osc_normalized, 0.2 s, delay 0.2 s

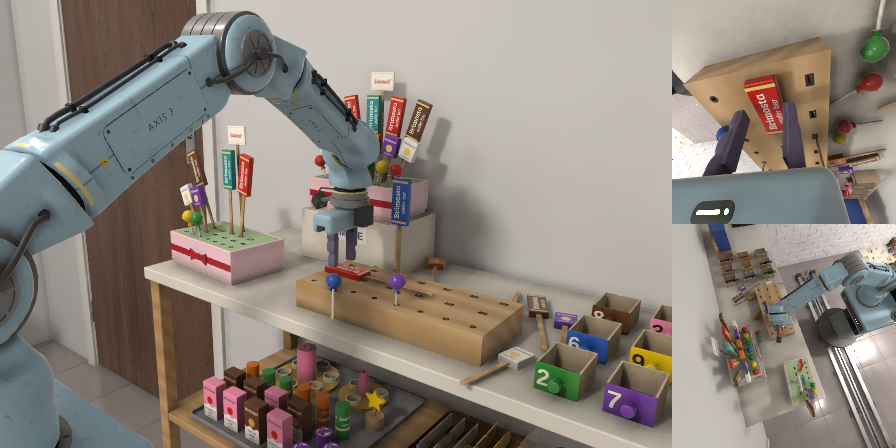R 703 49 81, 0 0 -100, 100 -2 0, 39. Base. Camera -96 -557 391, 76 60 -25, 62 -78 1

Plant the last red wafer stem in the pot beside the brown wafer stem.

[-0.003, -0.002, -0.023, 0.000, 0.000, 0.000, -0.08, 0.000, 0.000, 0.000]
